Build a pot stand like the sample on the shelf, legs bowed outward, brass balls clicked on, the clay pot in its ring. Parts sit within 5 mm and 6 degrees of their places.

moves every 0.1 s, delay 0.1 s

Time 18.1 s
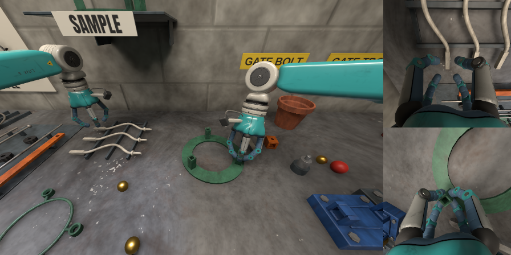C537 R535572312485593467539536585014t500487622i512500622m500514622r488500622e593507278 L408567350499600499569500428040t500527623i526500623m500474623r474500623e396510279 E503537

Lt500489496i483500494m500517494r517500494
Lt500499500i499500500m500501500r501500500
L500499499t500490496i486500494m500514494r514500494
Rt500533470i458500452m500456453r542500451 L501503499500500499500t500504503i507500503m500494503r493500503
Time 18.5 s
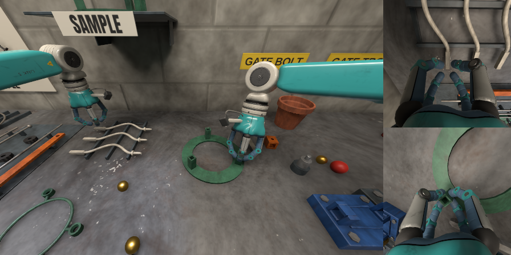C537 R535572312485593467539536585014t500487622i512500622m500514622r488500622e593507278 L408567350498600500570501428023t500519621i517500620m500483620r483500620e396511278 E503537

Rt500531474i460500458m500458459r540500457 L503509498t500504502i506500502m500494502r494500502
Rt500518489i474500482m500474483r526500482 L503513498500501499500
Rt500501500i499500500m500499500r501500500 L501514498500501500500
Rt500499500i501500500m500501500r499500500 L500511499
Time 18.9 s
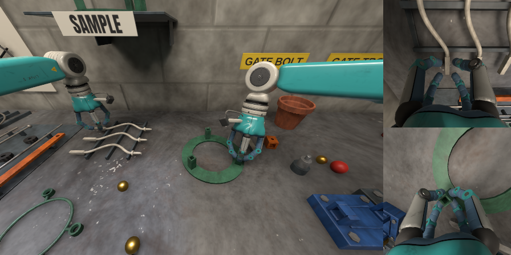C537 R535572312485593467539536585014t500486623i513500623m500514623r488500623e593507278 L409572350499600500569500428032t500523623i522500623m500478623r478500623e397512278 E503537

R500497499499500501500t500498500i502500500m500503500r498500500 L500506499
Rt500497499i502500499m500503499r498500499 L500502499
Rt500492499i508500499m500507499r491500499
Rt500486500i514500500m500513500r484500499 L500499499
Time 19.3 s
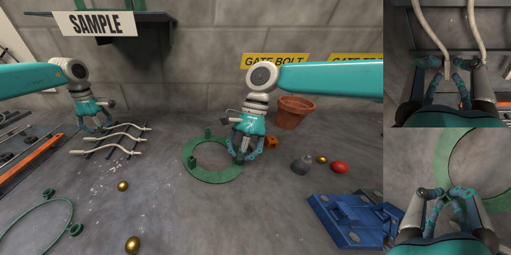C537 R535571312484593466539537584021t500483623i516500623m500517623r484500623e593507278 L409575350499600500569501428033t500524623i523500623m500477623r477500623e399512278 E503537

Rt500489500m500511500r487500500 Lt500495500i497500501m500503501r503500501
R500499499m500507501 Lt500489500i489500501m500511501r511500501
Rt500499500 Lt500489495i485500493m500515493r515500493
Ri501500500 Lt500497499i497500499m500503499r503500499
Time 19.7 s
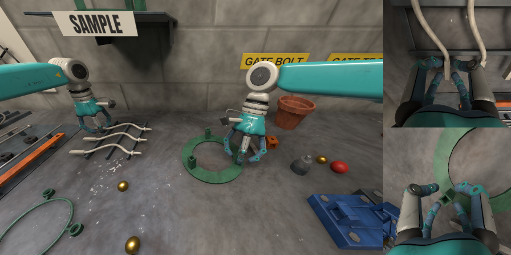C537 R535571312484593466539537584044t500471623i529500623m500528623r471500623e593507278 L409575350499600500569501428022t500517623i518500624m500482624r482500624e399512278 E503537

Lt500497499i495500498m500505498r504500498
Lt500482490i475500485m500525485r525500485
Lt500468476i459500462m500541462r541500462
Lt500465466i457500448m500543448r543500448
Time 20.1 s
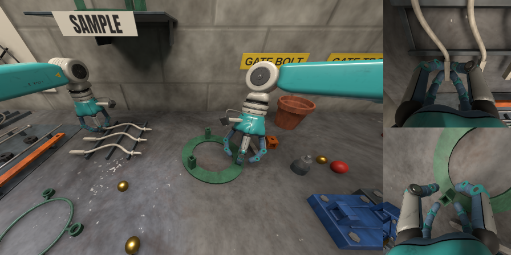C537 R535571312484593466539537584044t500471623i529500623m500529623r471500623e593507278 L409575350499600500569501428011t500512621i512500621m500488621r488500621e399512278 E503537

Lt500467468i458500450m500542450r542500451
Lt500468469i459500452m500541452r541500453
Lt500469471i459500454m500541454r540500455
hold
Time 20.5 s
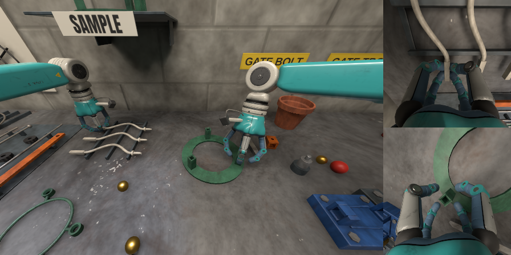C537 R535571312484593466539537584044t500471623i529500623m500529623r471500623e593507278 L409575350499600500569501428009t500511620i511500621m500489621r489500620e399512278 E503537

hold
hold
hold
R500499499
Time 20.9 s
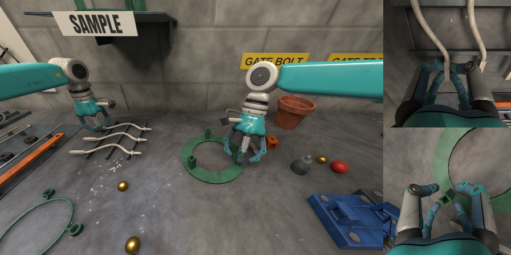C537 R535571312484593466539537584044t500471623i529500623m500529623r471500623e593507278 L409575350499600500569501428009t500511620i511500621m500489621r489500620e399512278 E503537

L500497499
hold
R500499499
hold
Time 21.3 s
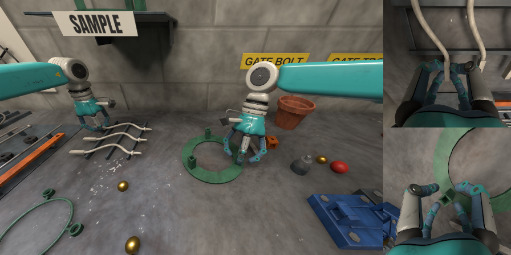C537 R535571312484593466539537584044t500471623i529500623m500529623r471500623e593507278 L409575350499600500569501428009t500511620i511500621m500489621r489500620e399512278 E503537

R500498500
R501492501 L500492499
R502484504 L501486498
R501474506 L503480497500500498500
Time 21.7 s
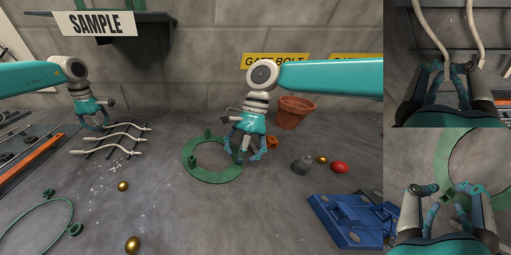C537 R535570312484593466539537584044t500471623i529500623m500529623r471500623e593507278 L409573350499600500569501428009t500511620i511500621m500489621r489500620e398512278 E503537

R497467506501499501500m500499500 L506477495500500495500r540500456
R488461504503498501500t500504499i494500498m500493498r506500499 L510481490501500489500e490507489
R479456502504497502500t500501500i498500500m500499500r502500500 L516486484502500484500
R473453499504496503500t500506498i490500497m500490496r509500497 L520489481502500482500
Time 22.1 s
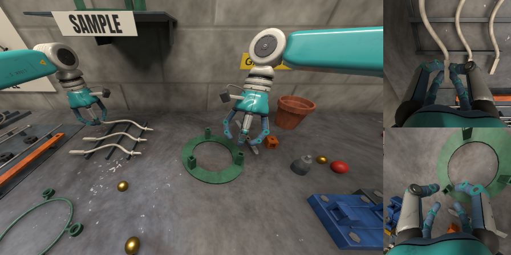C538 R533557315484593468537536586042t500472623i528500623m500527623r471500623e594501281 L412566348507600500569495428008t500510620i512500621m500489621r490500620e394513276 E503537

R471453498504496503500t500500501i500500501m500501501r500500501 L521490481502500481500t500470473m500541455r539500458
R472453498505497503500t500504499i493500498m500492498r507500498 L521491481502500480500
R471453498505497503500t500500502i502500502m500503502r499500502 L521491481502500480500
R471452500506495503500t500505499i492500498m500493498r508500498e484474512 L522491481502500481500
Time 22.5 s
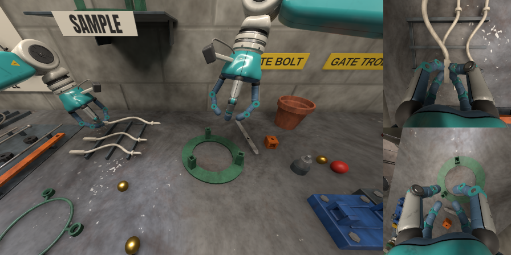C537 R519535315481595474530531590032t500476622i522500622m500522622r477500622e589493286 L423562339538593504564477427008t500510620i512500621m500488621r490500620e390519267 E503537

R472452502508495503500t500501501i501500501m500502501r500500501 L522492481502500481500
R473452502509494503500t500505498i493500498m500493498r507500498 L524491481501500480500
R474452502510494503500t500510496i487500494m500486494r513500494 L528490481501501480500e510519482
R475452497511494502500t500502500i498500500m500498500r502500500 L534487482501502481500e515519485
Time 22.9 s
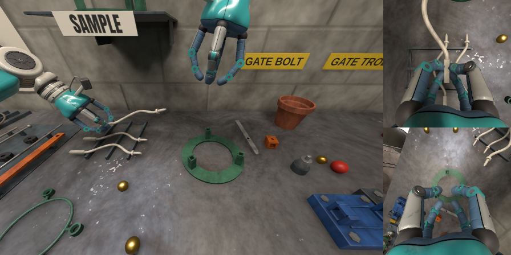C537 R509517316479596483523522595028t500478622i520500622m500520622r480500622e582482290 L432559332560580505557463426008t500510620i512500621m500488621r490500620e389526257 E503537

R476452490511495500500t500503499i495500498m500495498r505500498 L541486482500504481500
R477452486510496500500t500494503i509500504m500509504r491500504 L543485483498505481500
R478455485508496499500 L543485482497505482500
R483467488506497499500t500496502 L542486482495506483500i459500453r539500459
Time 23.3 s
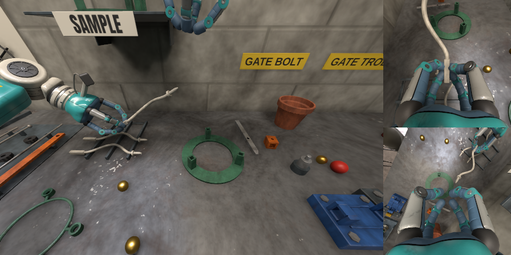C537 R497494312479598498514505599021t500481622i516500621m500516621r484500621e574469293 L452552323582557500537447424008t500510620i512500621m500488621r490500620e396534252 E503537

R489480492504499500500 L542487481494507483500e526512497
R496490497 L542488481494507482500
R500496499 L541488482495507483500
R500499499500499500500 L533490485496506486500
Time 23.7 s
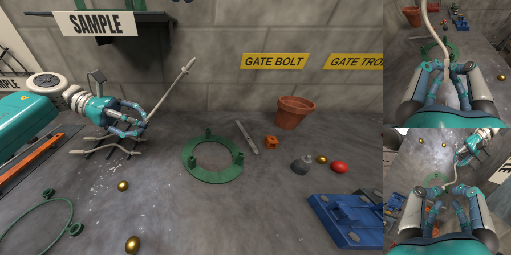C537 R493486310479598502513501599029t500479623i521500623m500521623r479500623e569462293 L470547315593534487514433427008t500510620i512500621m500488621r490500620e407539251 E503537

L524492489497504490500
R500499499 L512495494498502495500
L504498497
hold
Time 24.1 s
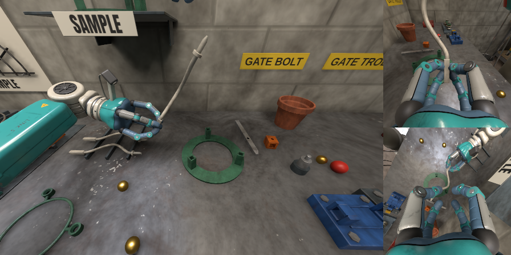C537 R493487310479598502512501599029t500479623i521500623m500521623r479500623e569462293 L479544311596522481502430429008t500510620i512500621m500488621r490500620e413541250 E503537

hold
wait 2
R499490510502501500500 L500497505499500494500
R498482520504502499500 L500497510499500488500
R498486515 L500498513499500485500t500471474i459500452m501541455r539500460
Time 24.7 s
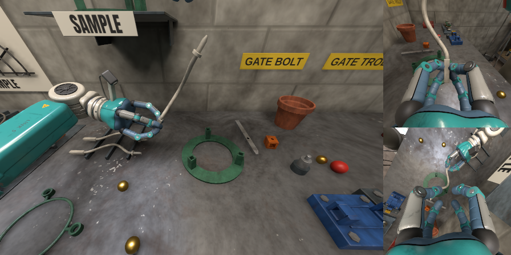C537 R493485312479598503512499599029t500479623i521500623m500521623r479500623e568461293 L479544312596519481500429430008t500510620i512500621m500488621r490500620e414541251 E503537

L500497513499500485500
R500498500 L501493511499501486500
L501489509499501487500
L501492505500500492500
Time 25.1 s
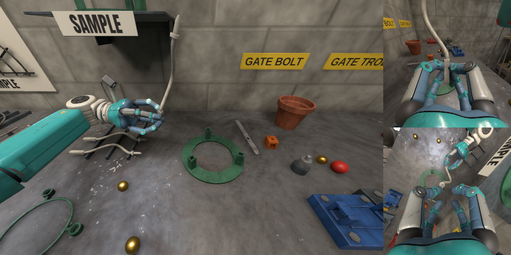C537 R492482316480598505513497599029t500479623i521500623m500521623r479500623e566458293 L479542318598497480484429431008t500510620i512500621m500488621r490500620e419539256 E503537

Li459500451m501541454
R500499498
L500498498
hold
